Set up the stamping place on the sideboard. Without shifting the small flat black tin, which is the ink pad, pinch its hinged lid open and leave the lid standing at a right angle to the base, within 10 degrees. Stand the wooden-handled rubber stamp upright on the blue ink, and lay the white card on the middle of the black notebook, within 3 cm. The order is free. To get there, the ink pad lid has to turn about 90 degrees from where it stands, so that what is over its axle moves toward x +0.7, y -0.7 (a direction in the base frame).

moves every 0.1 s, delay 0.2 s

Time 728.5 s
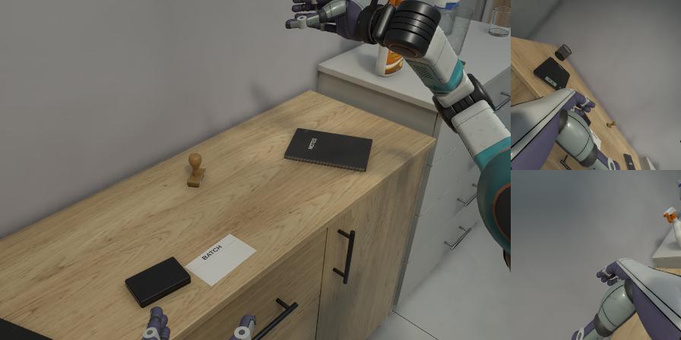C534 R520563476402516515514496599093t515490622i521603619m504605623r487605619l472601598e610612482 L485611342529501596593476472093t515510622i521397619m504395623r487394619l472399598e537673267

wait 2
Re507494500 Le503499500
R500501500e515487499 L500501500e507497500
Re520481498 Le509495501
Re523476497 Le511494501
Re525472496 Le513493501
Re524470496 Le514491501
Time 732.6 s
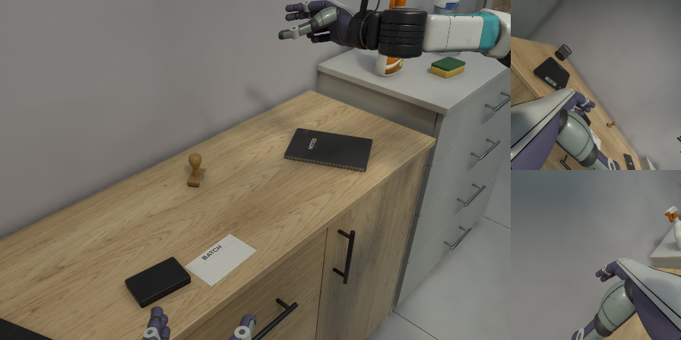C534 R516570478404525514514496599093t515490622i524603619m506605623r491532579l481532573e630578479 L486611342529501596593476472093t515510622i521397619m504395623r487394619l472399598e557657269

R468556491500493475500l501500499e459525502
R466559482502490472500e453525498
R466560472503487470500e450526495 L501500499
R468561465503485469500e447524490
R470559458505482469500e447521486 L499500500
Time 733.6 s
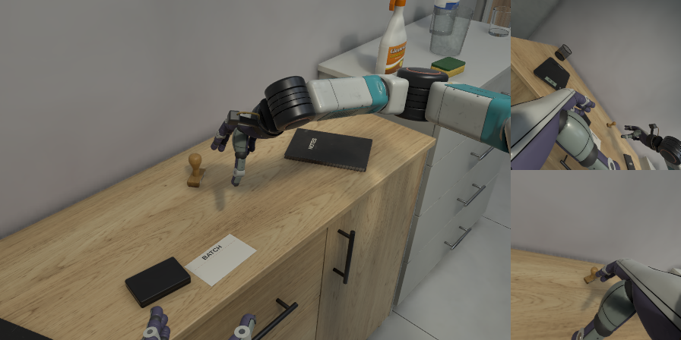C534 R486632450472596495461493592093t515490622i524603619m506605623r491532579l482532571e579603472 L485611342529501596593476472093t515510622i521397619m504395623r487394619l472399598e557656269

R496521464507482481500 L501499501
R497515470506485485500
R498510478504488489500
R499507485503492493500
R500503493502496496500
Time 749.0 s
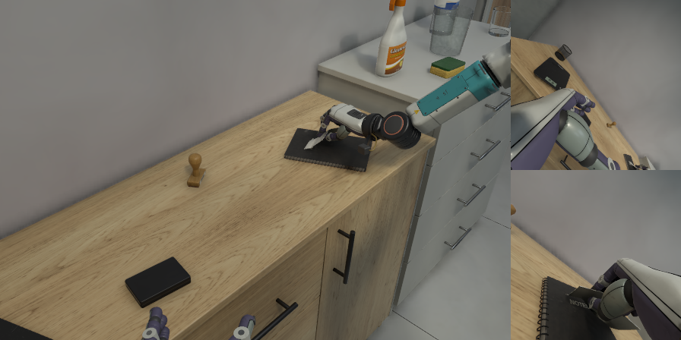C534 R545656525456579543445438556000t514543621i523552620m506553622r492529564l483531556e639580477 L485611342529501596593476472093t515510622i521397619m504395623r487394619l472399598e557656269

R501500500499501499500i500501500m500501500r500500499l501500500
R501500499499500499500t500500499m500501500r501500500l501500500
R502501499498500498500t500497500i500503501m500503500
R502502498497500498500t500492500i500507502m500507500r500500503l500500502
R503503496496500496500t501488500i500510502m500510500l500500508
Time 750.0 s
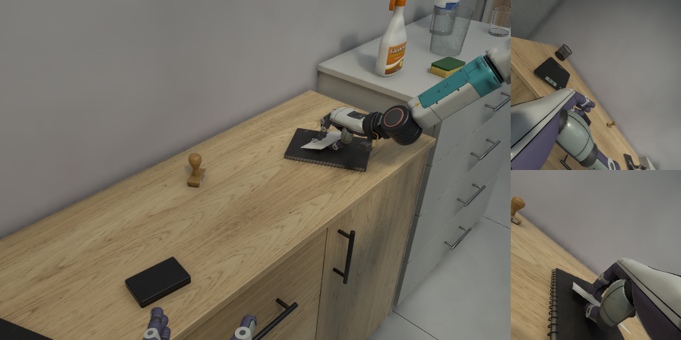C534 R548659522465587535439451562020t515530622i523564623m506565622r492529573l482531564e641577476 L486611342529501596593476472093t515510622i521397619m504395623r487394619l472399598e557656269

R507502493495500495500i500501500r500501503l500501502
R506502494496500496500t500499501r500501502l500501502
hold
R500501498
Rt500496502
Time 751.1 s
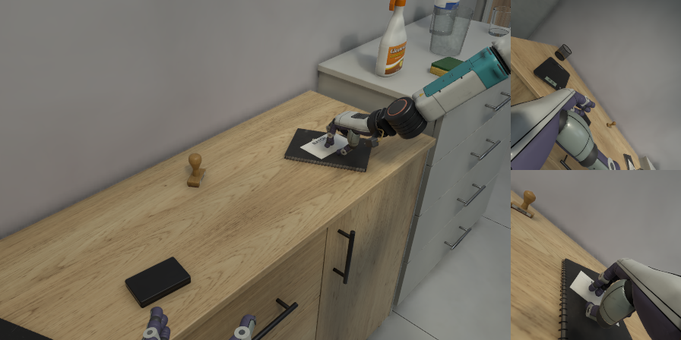C534 R552661518475593525435464567019t515532622i524566623m506566623r492532578l482532570e642573475 L486611342529501596593476472093t515510622i521397619m504395623r487395620l472399598e557656269

Rt500493502 Li502500500r503554462l509560475
R501501500 L501499500r503530462l508542467
Rt499492502 Lr501510482l504517476
Rt499492501 Lr501503494l503504489
R499500500t499492501 Lt500498500i500501500m500502500r500501495l502501495
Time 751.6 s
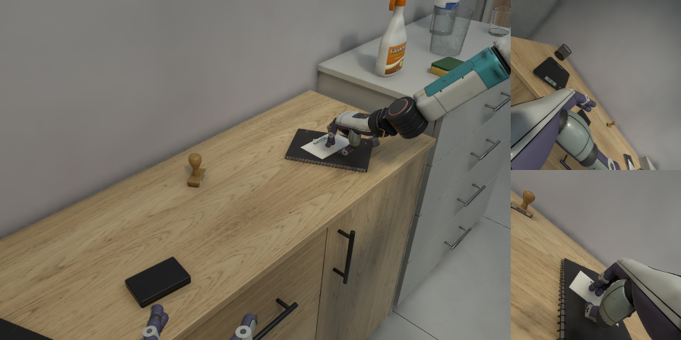C534 R553661518475593525435464567020t516531622i524566623m506566623r492532578l482532570e642573475 L486611342529501596593476472093t515510622i524397619m506395623r491467584l480465578e557656269

R499490499 L497500504498502502500t500496501l501501497
R499478496t499492501i500501500m500501500 L493500509496504504500t500488502i499505502m500506501r500501495l501501496
R494471489499500500500t500496500i500505500m500504500 L490501515495505506500t500499500i500499500m500501500r500500498l500501500
R486471481498500500500t500497499i500509500m500508500 L488502519494506508500t500494501i500502501m500503501r500500498l501500499
R477476473497501499500t500496499i500512500m500510500 L487502521493507509500t500505499i500499500m500498500r500499500l500500501
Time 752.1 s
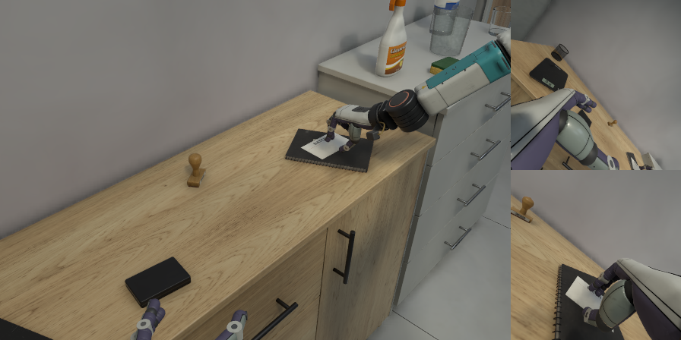C534 R552654516475593525435464567029t515523623i524566623m506567623r492532578l482532570e644570474 L483611344532506594593479469089t515503623i524399620m506399623r491469578l482468569e554655270

R470483467496501499500t500493499i500511499m500511499 L487502521492507509500t500504499
R467486464496501499500t500490500i500510500m500511500 L487502520492507509500m500498499
R467486463496501499500t500489500i500510500m500511500 L488501520493507509500
R467486463495500499500t500488500i500511499m500511500 L487501521493506509500r500501500
R467486463495500500500t500488500i500511498m500511500 L486502521492507509500
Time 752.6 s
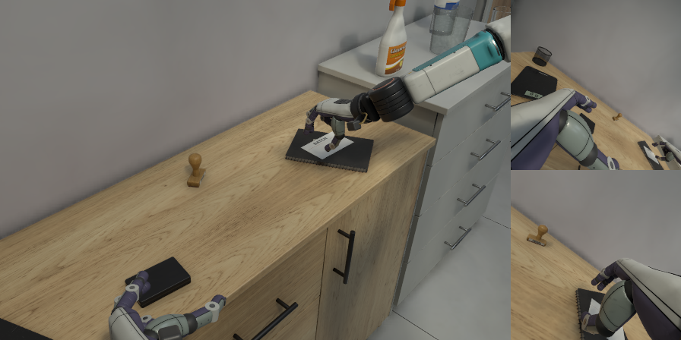C534 R537644499477595519436470570053t515514622i524582623m506582623r492532578l482532570e639567475 L477613355542524587591490459093t515507622i524399620m506397623r491468578l482468570e542648276

R467486464496501500500t500488500i500511498m500512500 L487501521492507508500
R467486464496501499500t500489500i500510498m500512500 L487501521493507508500
R466487463495501499500t500491500i500508498m500509500 L487502521493506509500r500500499
R466487463495501499500 L488502521493506509500
R466487463496501500500 L488502520493507509500
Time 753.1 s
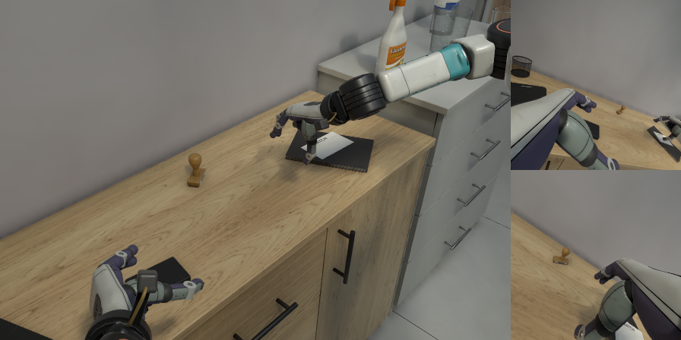C534 R519636479479597511436477574088t515496622i524598621m506600623r492532578l482532570e626582480 L469615367548543576585497448093t515508622i524399620m506397623r491469579l482468570e531638284

R466488462496500500500e450536494 L487502519493507509500
R466489462496500499500e447529490 L487502520492506509500
R466489462496501499500 L488501521492506509500
R467490463496501499500 L488501521493507509500
R467490462496501499500 L488502521493507509500
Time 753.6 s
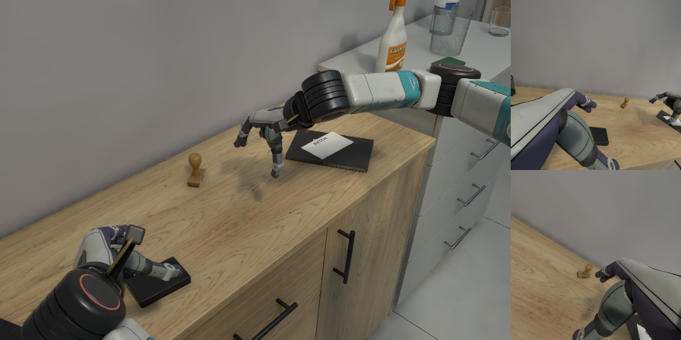C534 R500630458480598503437485576093t515492622i524602620m507603623r492532578l482532570e600603478 L462617378548561562578503437093t515508622i524399620m506397623r491469578l482468570e522627295

R467490462496501500500 L488502521493507509500
R468490462495501500500 L490501521493507509500
R467491462495501499500 L488501521493506509500
R465491461496501499500e457497470 L487502520493506508500
R466490461496501500500e460494469 L489501516494505507500
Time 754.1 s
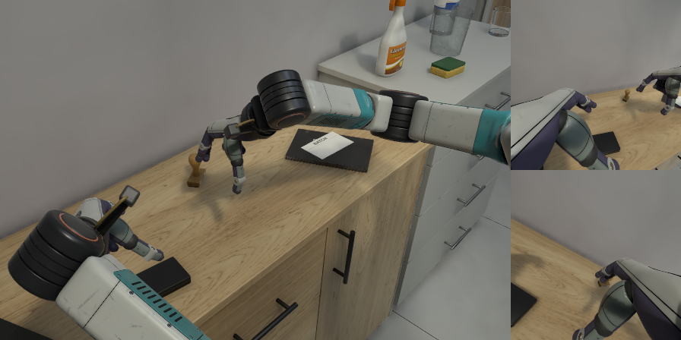C534 R483625437482598495438493578093t515492622i524602620m507603623r492532578l482532570e572611465 L456619389545576546567506426093t515508622i524399620m506397623r491469578l482468570e517612308

R468490463496500500500e464494468 L493500512495504506500
R473492468496500500500e471494472 L496501507497502504500
R479494476497501500500
R490496487
hold
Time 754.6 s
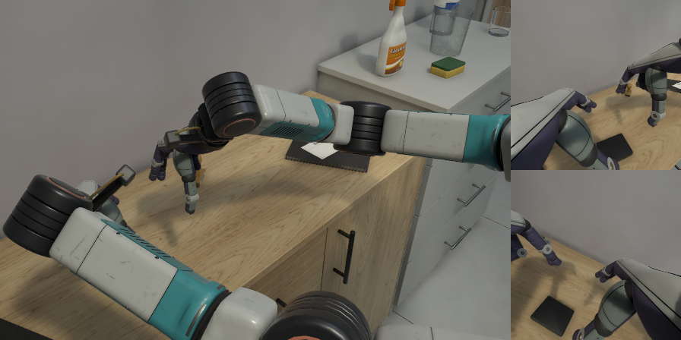C534 R465620417484598488439500579093t515492622i524602620m507603623r492532578l482532570e551608448 L450620395540584536561505421093t515508622i524399620m506397623r491469578l482468570e516596321

hold
R501500501
hold
hold
L501499500
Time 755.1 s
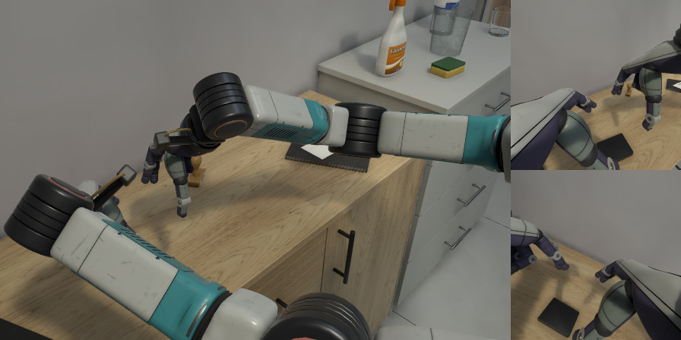C534 R463620415484598487440500580093t515492622i524602620m507603623r492532578l482532570e548607445 L451620395540584536561506421093t515508622i524399620m506397623r491469578l482468570e516596321

R500499500 L502498499
hold
R500500500
hold
hold
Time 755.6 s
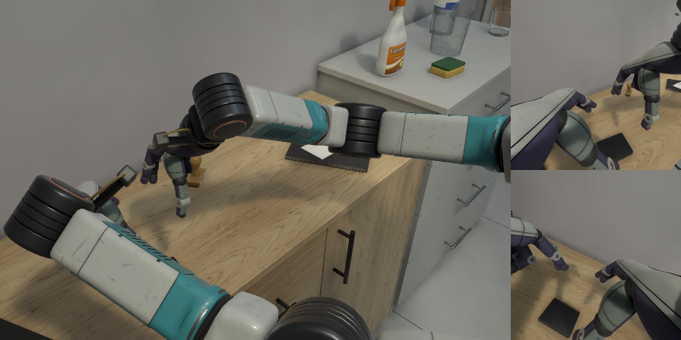C534 R463620415484598487439500580093t515492622i524602620m507603623r492532578l482532570e548607445 L451620395540584536561506421093t515508622i524399620m506397623r491469578l482468570e516597320

R501501500e500505499 L501501500
R500507500e498516495 L501507500e499510500
R500514500e496528492 L500515499e498520500
R499521499e496535491 L499521499500500499500e498528500
R499526499e496539491 L500527499e497534500
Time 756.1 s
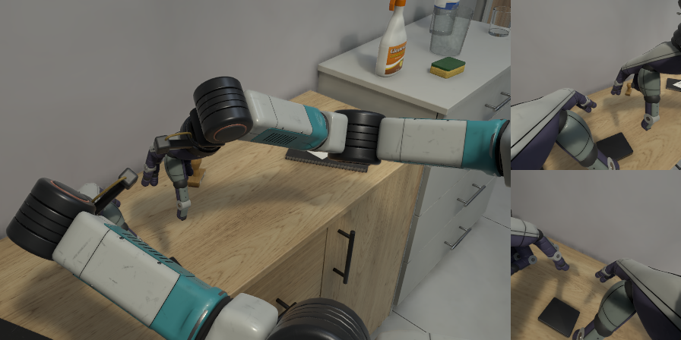C534 R463622415483598487440500580093t515492622i524602620m507603623r492532578l482532570e547610444 L451622395540584536561506421093t515508622i524399620m506397623r491469578l482468570e516598321

R500525500e496536493 L500524500e498533500
R501520500500500500500e496531495 L500520500e497530500
R501520500e495530494 L501520500e497530500
R500519500e495528495 L501520500e497529499
R500518500e495527495 L500518500e497528499
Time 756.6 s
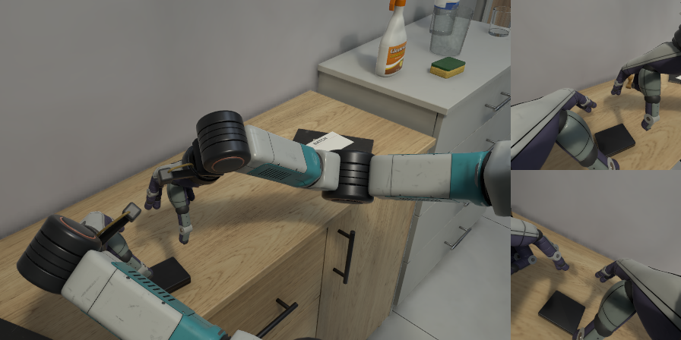C534 R463635415484598487440500580093t515492622i524602620m507603623r492532578l482532570e546630440 L451635395540584536561505421093t515508622i524399620m506397623r491469578l482468570e514615321

R502518499e495529495 L502518500e497529500
R501519499e495529495 L501519500e497529500
R499520499e495529494 L499520499e497529500
R500518499e494527495 L500517498e496528500
R500516499e495520502 L501515499e496528500
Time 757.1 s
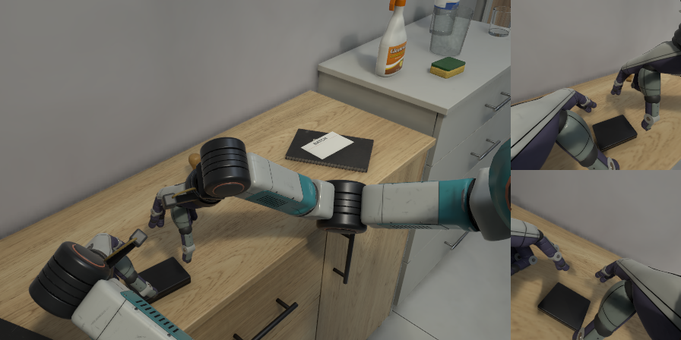C534 R463646415484598487440500580093t515492622i524602620m507603623r492532578l482532570e544646437 L451647395540584536561505421093t515508622i524399620m506397623r491469578l482468570e513632321

R500511501e494513508 L501512500e496525501
R502505501e496506508 Le497517502
R502500499e499501504 L501499500500500501500
R502498500 L502497500
hold
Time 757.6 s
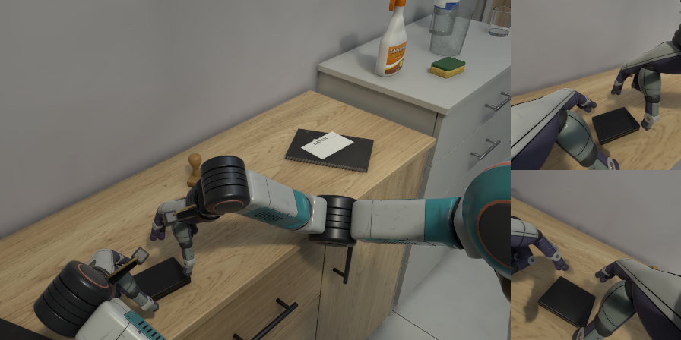C534 R463653415484598487440500580093t515492622i524602620m507603623r492532578l482532570e540656439 L451653395540584536561505421093t515508622i524399620m506397623r491469578l482468570e511645321

R500502501
hold
Re501495506
Re503485516
R500499500e504476522
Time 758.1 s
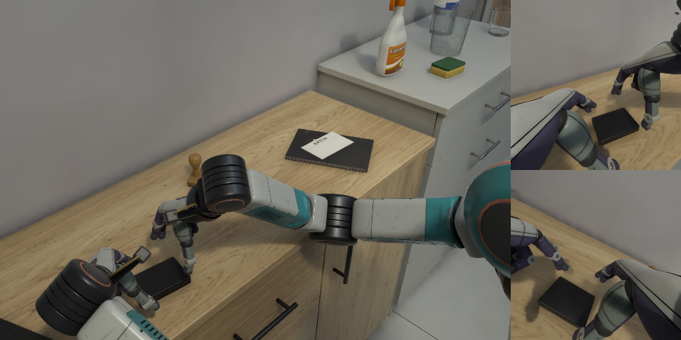C534 R463653415484598487439500580093t515492622i524602620m507603623r492532578l482532570e541655439 L451653395540584536561505421093t515508622i524399620m506397623r491469578l482468570e511645321

Re505473522
Re505472520 L501499500
R500500500e505472518
R500500500e505471517
R501499500e505470515
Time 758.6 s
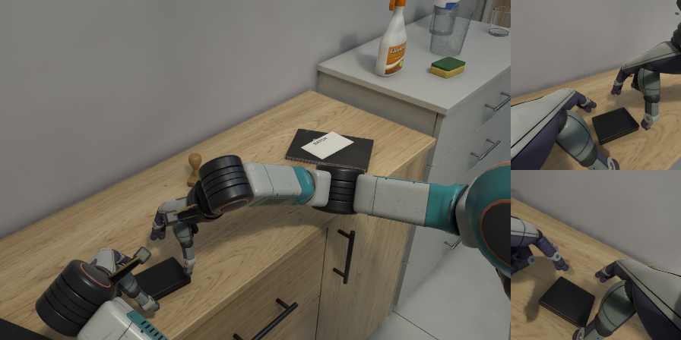C534 R463653415484598488440500580093t515492622i524602620m507603623r492532578l482532570e542643449 L451653395540584536561505421093t515508622i524399620m506397623r491469578l482468570e511645321

Re505470512
Re505472509
R501499500
hold
R500500499
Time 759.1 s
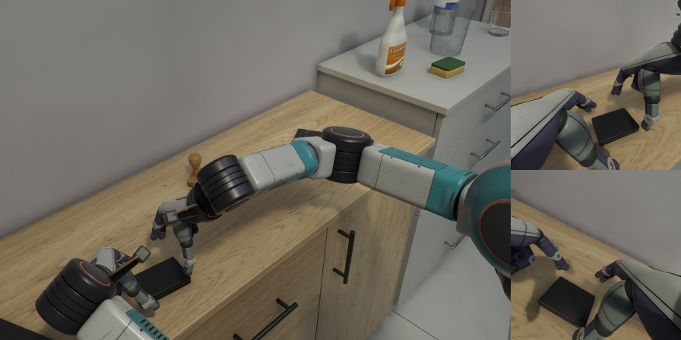C534 R463652415484598487440500580093t515492622i524602620m507603623r492532578l482532570e545627456 L451653395540584536561505421093t515508622i524399620m506397623r491469578l482468570e511645321

hold
hold
R499509500 L497506508
R497519499500499500500 L494513517e497488507
R497520499 L493517520e497485507
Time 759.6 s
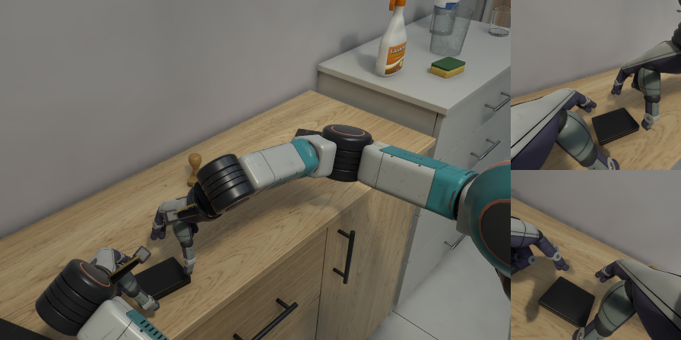C534 R463653415484598487440500580093t515492622i524602620m507603623r492532578l482532570e545626456 L451653395540584536561505421093t515508622i524399620m506397623r491469578l482468570e511645321

R499516499 L493518515500500500500e499486508
R500513500 L497516509e500494506
R500512500 L499514504e501502501
R502509500 L501511500e500505497
R501507500 L500507499e500503497
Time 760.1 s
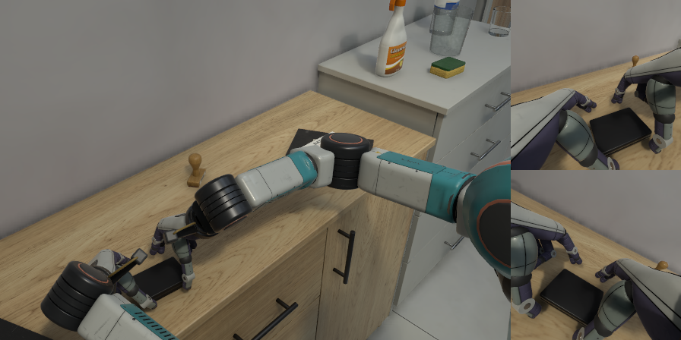C534 R462663415484598487439500579093t515492622i524602620m507603623r492532578l482532570e545631456 L448663403540584536560505420093t515508622i524399620m506397623r491469578l482468570e510639325

R499504499 L499505499
hold
hold
Rt500501500i500498501m500499500 Lt498498500i500501500m500502500
Rt500505500i500495502m500496500 Lt498495500i500505501m500506500
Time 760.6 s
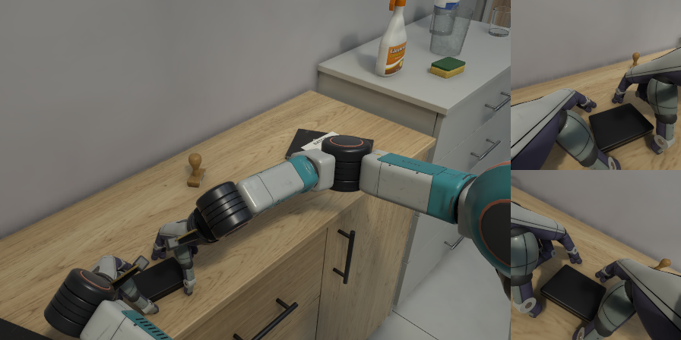C534 R462665414484598487439500579093t515492622i524602620m506603623r492532578l482532570e546632456 L448665403540584536561505421093t517508622i524399620m506397623r491469578l482468570e510640325

Rt500508500i500492502m500492500 Lt498491500i500508502m500509500
Rt500510500i500491502m500490500 Lt498488500m500511500
R501500501t500511500i500490502m500489500 Lt498488500i500507502m500511500
Rt500511500i500491501m500489500 Lt498488500i500508501m500511500
Rt500510500i500491501m500489500 Lt498489500i500510501m500512500
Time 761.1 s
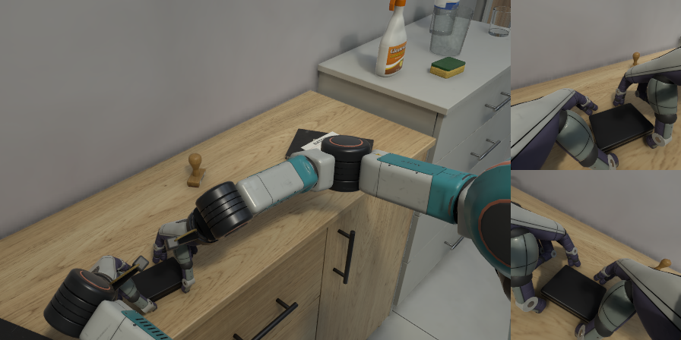C534 R462665414484598487439500579078t515501622i524593622m507595623r492532578l482532570e546632456 L448665403540584536561505421078t517500622i524406622m506407623r491469578l482468570e510640325

R500500500t500508500m500489500 L500501500t499490500m500505500
R500500500500500500500t500502500i500496501m500499500r500500499 Lt499502500i500501500m500501500
Rt501515499i499491501m499495499r500499496l501499497 Lt499491500i500506501m500505500r500500498l501500499
Rt502528496i499485500m499489498l502499496 Lt500478498i499512500m499512498r500501496l501500497
Rt502530495i498483500m499487498r500499496 Lt500468495i499517500m499516497l502501496
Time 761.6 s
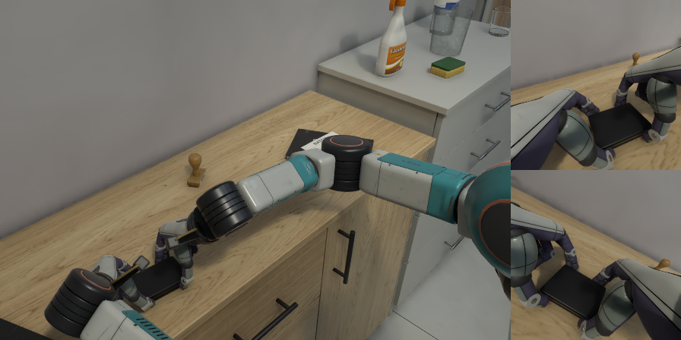C534 R462665415484598487439500579064t515507622i524586623m507586623r492532578l482532570e546632456 L448665403540584536561505421065t517494622i524414623m507415623r491469578l482468570e510640324

Rt502532493i498480498m500485497r500499496l502500496 Lr500501496l502501496
R500500499m500484497r500499496l502500496 Lt501467493i499519498m499518496r500501496l502500496
R500500500r500499496 Lr500501496l501500496
Rr500499496l501499496 Lr500501496l501501496
L501501500m500517497r500501496l500501496
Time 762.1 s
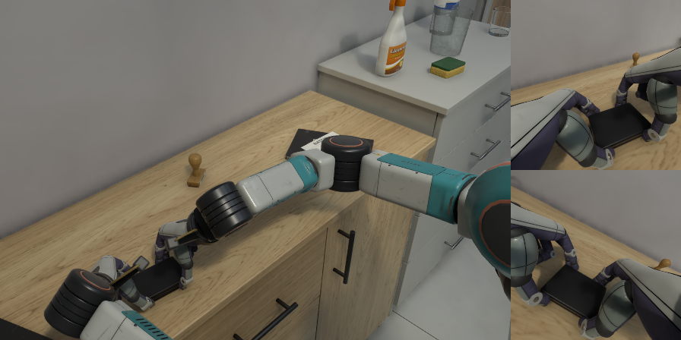C534 R462665414484598487439500579061t515509622i523585623m506585623r492530572l484531563e546632456 L448665403540584536561505421061t517493622i524416623m506416623r491470573l483469564e510640324

Ri499481499r500499496l500499496 Lr500501496
Rr500499496 Lr500501496l500500498
Rt503536491i499478499m499482497r500499496l500500498 Li498518499r500501496l501499498
Rt504540489i498477498m499480496r500500496l500501499 L500501500
Ri498476498l500501499 Lr500500496l500499499
R500499500498500498500
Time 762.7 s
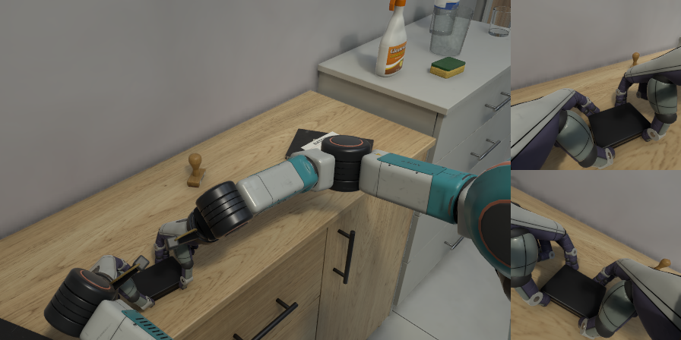C534 R462665415484598487439500579061t515509622i524585623m506585623r492528567l483530558e546632456 L448665403540584536561505421061t517492623i524416623m507416623r492472567l484469558e510640325

R499499501496500497500r500500497e500495501
R499498501494500496500
R499498502493500495500
R499498502492500494500
R499498501492500493500 Lt498468493i499520499r500499498
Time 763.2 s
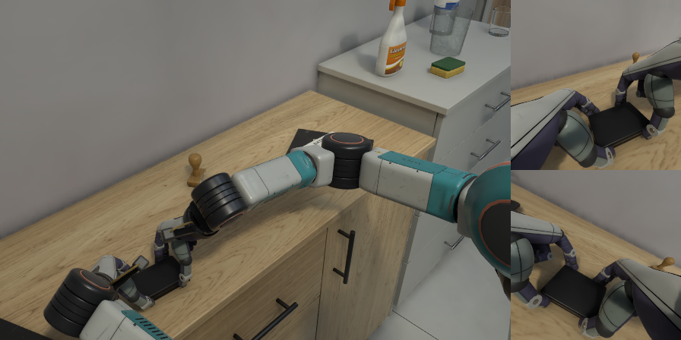C534 R462664415488597481439508579061t514509623i524585623m506585623r492528564l483531556e546631456 L448665403540584536561505421061t518492623i523415623m507416623r492472565l483469557e510640325

R499498501491500493500
R499498502490500493500
R498498502490500492500
R499498503490500492500
R498499503489500492500
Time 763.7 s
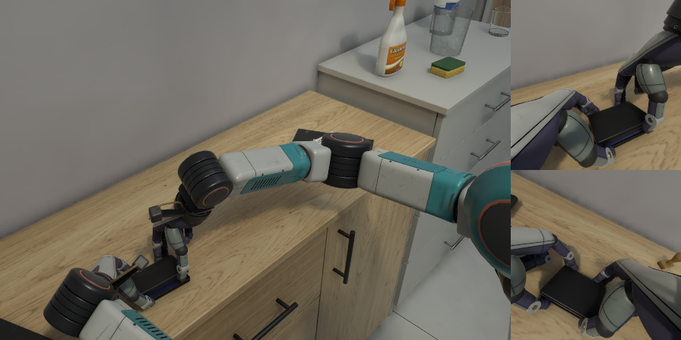C534 R462663415500594466441527576061t514509623i524584623m507585623r492528564l483531556e545630456 L448665403540584536561505421062t517492623i524414623m507416623r492471565l483469556e510640325

R498499502489500492500 L500501500
R497499502490500492500
R497500502490500492500
R498500502491500493500
R499501501493500495500
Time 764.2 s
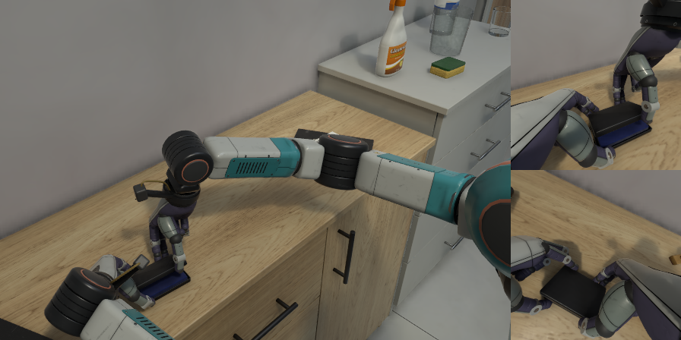C534 R461661416513586450446548569061t514509623i524584623m506585622r492528564l483531556e543630453 L448665403540584536561505421063t517492623i524412623m506417623r492471565l483469556e510640325

R500501500496500497500
R501502500t505539489i498478498m499482497 Lt498467493i499524499m500516497r500500498
R500502500
hold
Lt498474496i499518500m500512498r500500499
Lt499491499i500506500m500504499
Lt500501500i500499500m500499500r500500501l501500500
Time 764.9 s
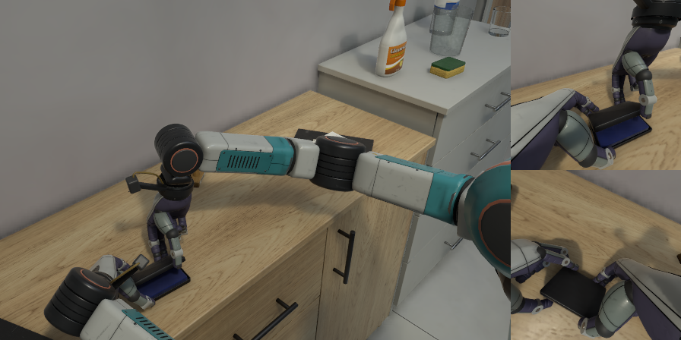C534 R461660417518581444449556565061t514508623i523584623m506585622r492528564l483531556e541629452 L448665403540584536561504421064t517493623i524412623m507417623r492471564l483469556e510640325

Lr499500500l501500500
Lm500499500r499500500l499500500
Lt499500500i500499500m500499500r500500499l499500500
Lt500502500i500498500m500497500
L500501500t499506499i500495499m500493500r500500503l500500502
L500500501t498509499i500493498m499489500r500499507l501501506
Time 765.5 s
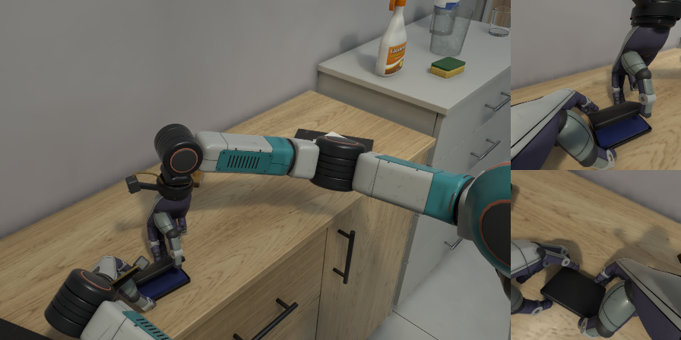C534 R461660416518581444449557565061t514509623i523584623m506585622r492528564l483531556e541629451 L448665403540584536561505421068t518495623i524409622m507414623r492471565l482469556e510640324

Lt496513498i500493498m499485499r500499506l500500510
Lt496515498i500493497m499487499r500498509l500499507
Rt501539489i499478498 Lt496513498i500496499m500493500r500499503l500500505
Lt497509499m500499501r499499503l500500505
Lr499499503l500499505
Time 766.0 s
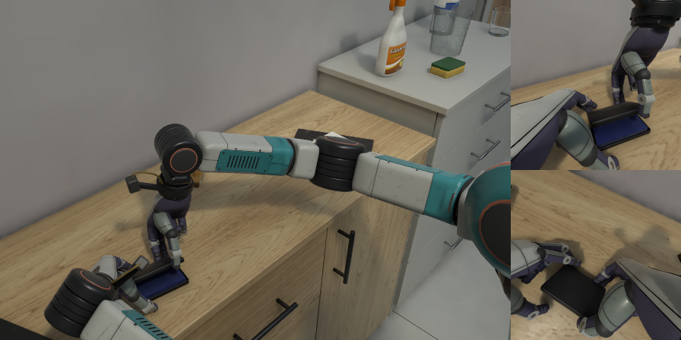C534 R460660417518580443449557565061t517508623i523584623m506584622r492528564l483531556e541629451 L448665403540584536561505421093t516507621i524400620m506398622r492470572l482469564e510640325

L500500499t498501500
Rt500538489i499479498m500484497 Lt499498501e498500495
Lt499496501l500499502
Lt500495501
R500501500t500529495i500484500m500487499 Lt500494501e499498496
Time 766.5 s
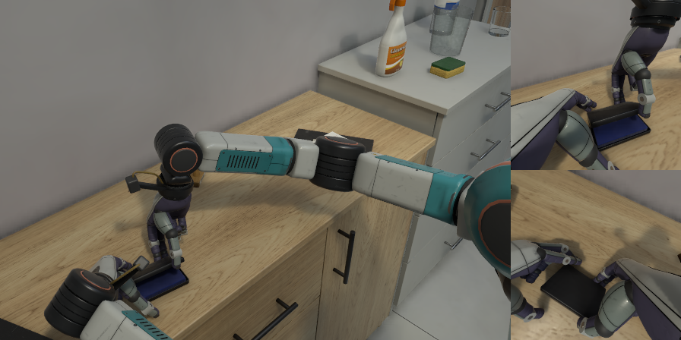C534 R460660417518580443449557565061t516508623i523584623m506584622r492528564l483531556e541629451 L448665403540584536561505421093t514515621i524398620m506397623r491469578l482468569e510640324

Rt501510499i500495500m500496500r500500499 L500500500t500494501
Rt501500500i499500500m499500500r500500499
Rt501500500i499501500m500501500r499500500 Lt499496500
Rt500501500r499500500
R501501501t500501500i500501500m500502500r500500499 Lt499497500
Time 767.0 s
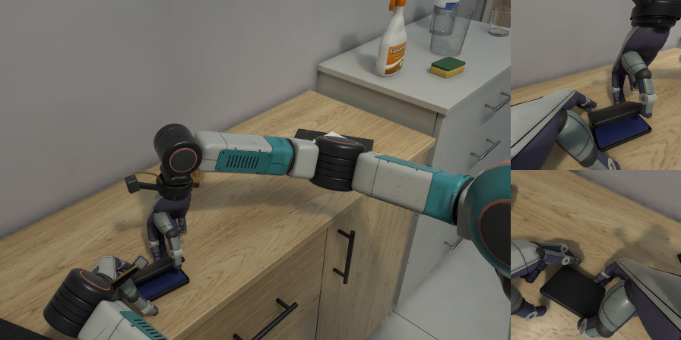C534 R460660417518580443450557565063t515506623i523585623m506585622r493528564l483531556e541629451 L447665403540584536561505421093t515510622i524398620m506397623r491469578l481468570e509639323

R500501500t500499500i500503500m499504500r500500499 L500500500
Rt500495499i500506499m499509500r500500503l500500504 L500500500t498498500
Rt500493499i500508499m499515501r500499505l500500505 Lt498499500
Rt500492499i501509498m500521500r499501509l500501509
Rt500492500i501513497m500526499r499501506l500500505
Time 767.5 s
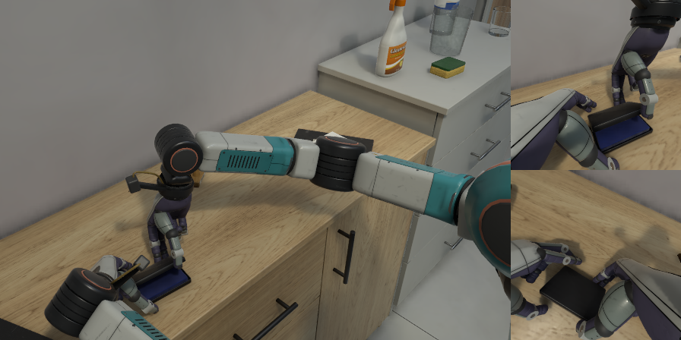C534 R461660416518580443449557565069t515503623i523589623m506585622r492528565l483531557e541629451 L448665403540584536561505421093t516507622i524398620m506397623r491469578l481468570e509639323

Rt500493500m500530497r499501504l500500506 Lt498500500
Rt500496500i500505498m500532495r500501503l500500505 Lt498501500
Ri500501500m501534494r500501503
Rm501535492r500501502
Rm501536490r500501502l500501502 Lt498502500
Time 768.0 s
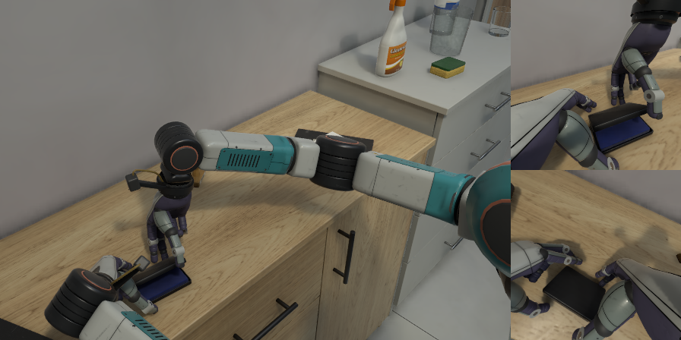C534 R461659416518580443449557565090t515492622i524602619m505592624r491529574l482531566e541629451 L448665403540584536561505421093t515506622i524398620m506397623r491469578l481468570e509639323

R500509504500501499500m501535489l500501502 L500500501e498499496
Rm501536488r500501501 L500497501502500503500e498505489
Rm501536487l500501502 L501495499504499506500
Rm500537486 L503493497506499509500t501500500
R500508503 L504491495507499511500t502500500
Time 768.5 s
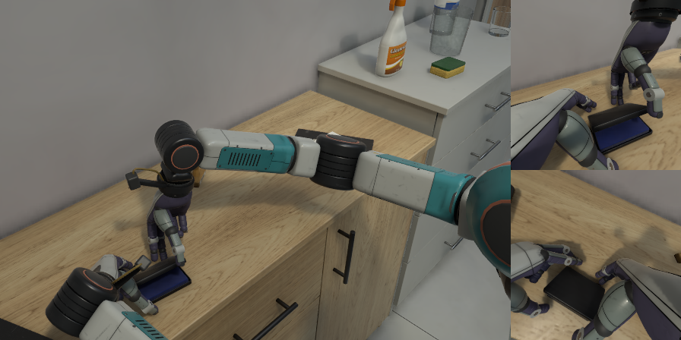C534 R461658416518581444449556565093t515492622i524602620m507597625r492531578l482532569e541628451 L448664403538585537561507421093t513508622i524398620m506397623r491469578l481468570e509640321

R501500508m500535486 L504490495508498513500
R505491514500500500500m500532486 L506491497509497514500t501499500i500501501m500501500
R517480520504500503500m498522489 L507492497508496514500t500495500i500505502m500504500
R526471523507500507500t500502500i500499500m499491504 L507493497506496512500t500492500i500508502m500508500
R524472530507501510500t500505500i500495502m499471512e529489528 L506494497505497509500t500490500i500510503m500510500
